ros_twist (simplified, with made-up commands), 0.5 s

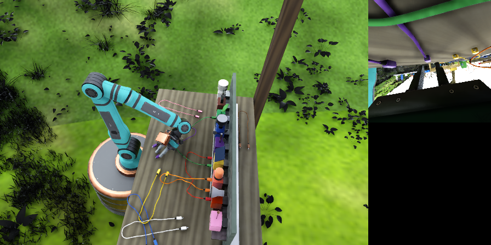R 333 -119 855, -51 -67 -54, 80 -61 0, 28. Base. Camera 662 -924 2198, -14 62 -77, 97 23 2

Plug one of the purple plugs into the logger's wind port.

twist: {linear: {x: 0.000, y: 0.001, z: -0.026}, angular: {x: 0.01, y: 0.01, z: 0.01}}
gripper: {position: 0.028}
cmd_vel: {linear: {x: 0.000, y: 0.000}, angular: {z: 0.000}}
